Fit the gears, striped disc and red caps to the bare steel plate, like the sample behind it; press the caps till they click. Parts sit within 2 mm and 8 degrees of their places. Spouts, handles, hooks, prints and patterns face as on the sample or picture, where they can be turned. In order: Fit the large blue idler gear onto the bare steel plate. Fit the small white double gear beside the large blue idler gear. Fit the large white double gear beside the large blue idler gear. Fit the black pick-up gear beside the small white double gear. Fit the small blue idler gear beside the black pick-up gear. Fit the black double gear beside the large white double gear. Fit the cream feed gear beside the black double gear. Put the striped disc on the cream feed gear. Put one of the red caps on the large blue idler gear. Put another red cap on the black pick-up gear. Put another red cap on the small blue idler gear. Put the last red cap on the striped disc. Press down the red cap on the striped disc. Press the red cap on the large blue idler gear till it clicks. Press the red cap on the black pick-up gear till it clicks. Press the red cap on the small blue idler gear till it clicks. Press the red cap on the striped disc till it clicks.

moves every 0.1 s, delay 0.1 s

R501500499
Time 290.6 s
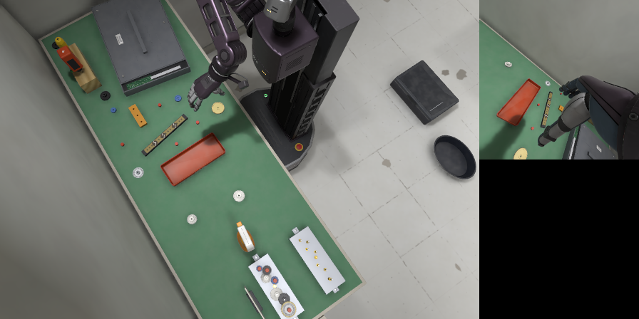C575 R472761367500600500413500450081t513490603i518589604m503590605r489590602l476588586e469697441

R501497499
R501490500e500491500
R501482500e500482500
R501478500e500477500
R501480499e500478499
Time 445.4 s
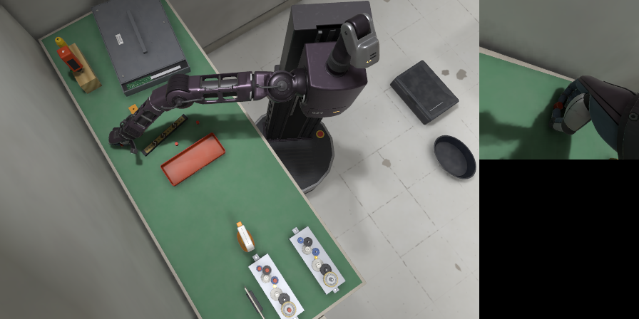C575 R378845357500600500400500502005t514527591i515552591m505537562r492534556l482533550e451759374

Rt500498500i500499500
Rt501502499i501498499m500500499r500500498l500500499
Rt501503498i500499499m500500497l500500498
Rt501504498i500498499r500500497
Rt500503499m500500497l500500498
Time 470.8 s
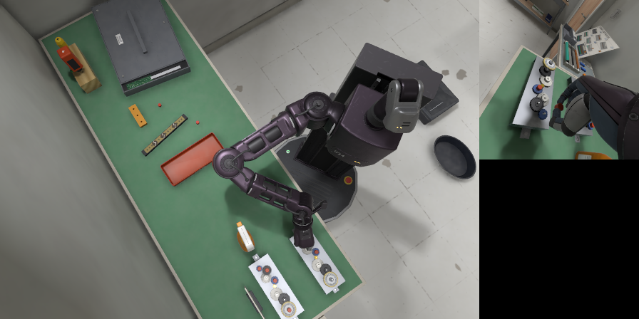C575 R554817262500600500519500402004t515527590i515549591m506537557r492535551l482534546e488757316

R510514495
R503512499499501500500
R501508500
R501505500
R501503501e500499500
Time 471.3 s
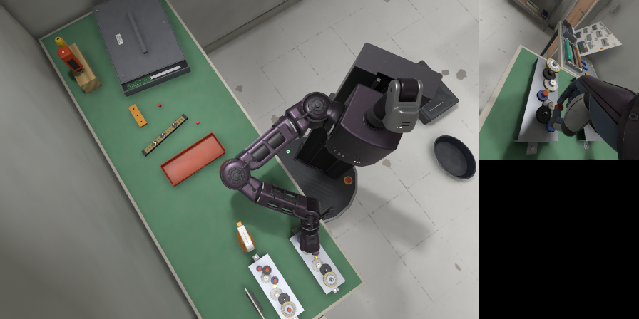C575 R557822259500600500515500401004t515527590i515549591m506537557r492535551l482534546e493763309

hold
R501500500
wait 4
R501500501
hold
R502500501
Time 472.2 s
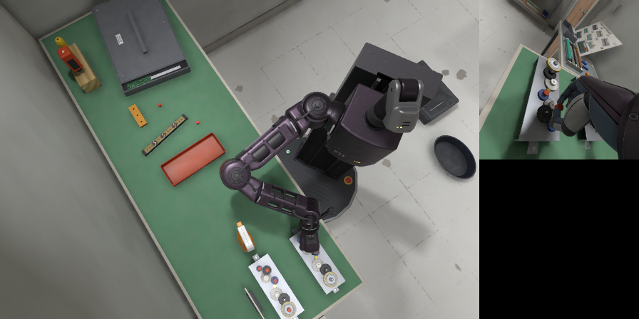C575 R557823260500600500515500401004t515527590i515549591m506537557r492535551l482534546e493762309

hold
hold
hold
hold
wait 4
R502507501
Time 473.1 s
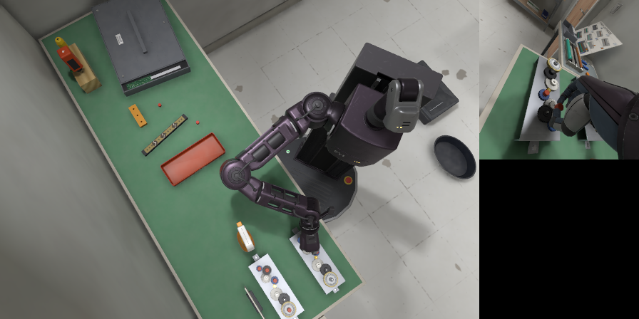C575 R557823260500600500515500401004t515527590i515549591m506537557r492535551l482534546e493762309

R502514501
R502515501
R502512501
R502509501
R501506500
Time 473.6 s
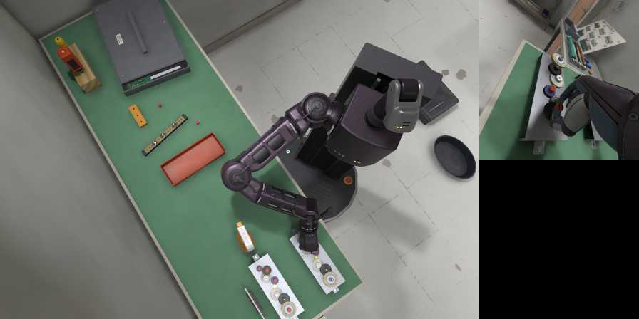C575 R558829260500600500515500401004t515527590i515549591m506537557r492535551l482534546e493767309

R501506500
R501505500
R502503500
hold
hold
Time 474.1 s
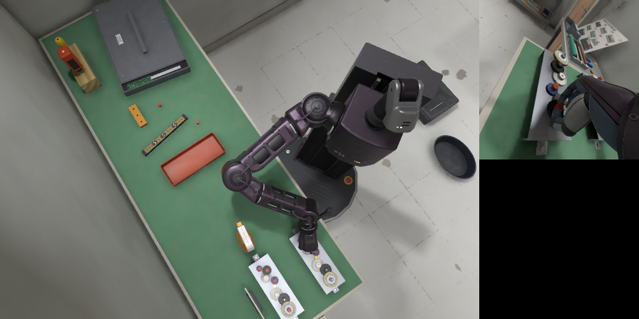C575 R558831260500600500515500401004t515527590i515549591m506537557r492535551l482534546e494769309

R501500500
hold
Rt500501500i500498499
R501499500t500501500i500499500
Rt500498500i500502500
R501498500t500495501i500505500
R501494500t500495500
R501486501t500497500i499505500m500500501r500500501l500500501
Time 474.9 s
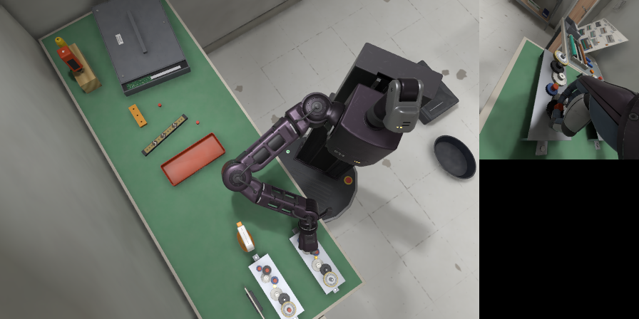C575 R558831260500600500515500401007t514525591i515551592m506537557r492535551l482534546e494769309

R493480505t500500499m500500503r500500502e490481507
R479478513m500500504l500500501
R466483522500499500500m500500504r500500502l500500501
R457493528l500500501
R454502531r500500502l500500501
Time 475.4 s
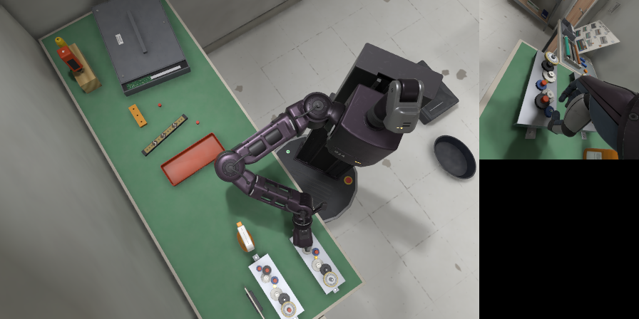C575 R550823265500600500516500401011t514523590i514556592m506536561r492535553l482534547e487761318

R455507533l500500501e479494561
R455509534501501500500l500500501
R457510534501503500500r500499501
R458510536500504500500
R458510538500505500500l501499501
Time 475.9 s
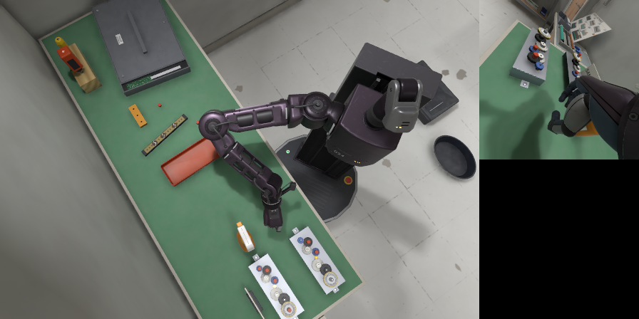C575 R526826282500600500514500401011t514523590i514556592m506537562r492534555l482534549e477759350

R459509540501506501500
R461508541501508501500
R462507542500509500500
R464506543500510500500
R465504544500511500500
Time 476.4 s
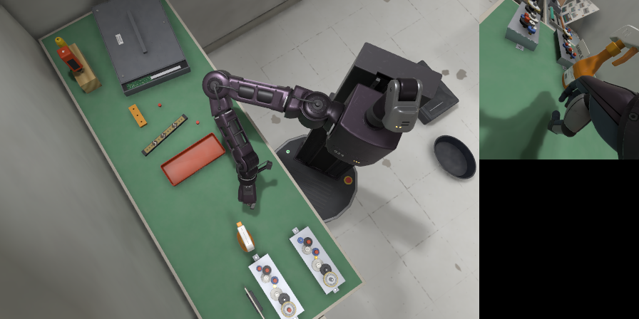C575 R504830303500600500502500400011t514523590i514556592m506537562r492534555l482533550e481758383

R465503545501513500500e530498550
R466501546501514501500
R468500546501515501500
R469498547500515500500
R469497547500516500500
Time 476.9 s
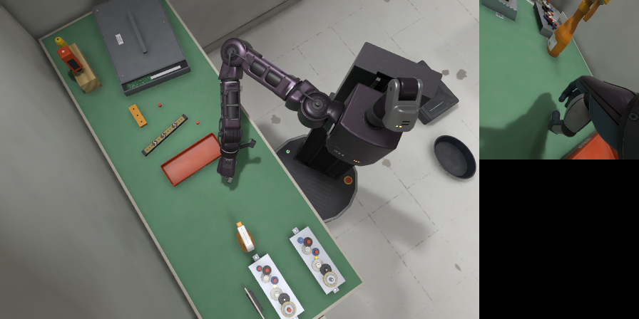C575 R486831327500600500479500402011t514523590i514556592m506537562r492534555l482533550e496756408

R468495548501517500500e527484524
R469495547501517500500e523485518
R470495548501518501500e520482514
R470495548500519501500e517485510
R470495548500519500500e513487507
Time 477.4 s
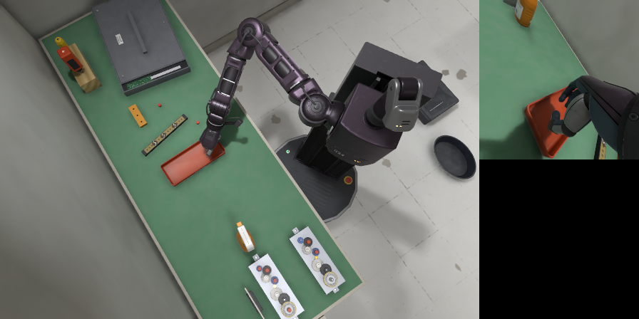C575 R470829352500600500451500413011t514523590i514556592m506537562r492534555l482533550e509748419

R471497548500519500500e510492505
R473502545501518500500e508500505
R477509538501516500500
R483513528501512500500
R492515514
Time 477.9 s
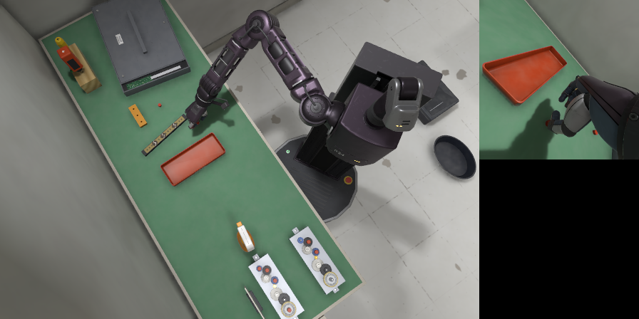C575 R455830376501600500426500433011t514523590i514556592m506537562r492534555l482533550e515745422

R497514504500502501500
R500510499
R501506498
R501504498
hold
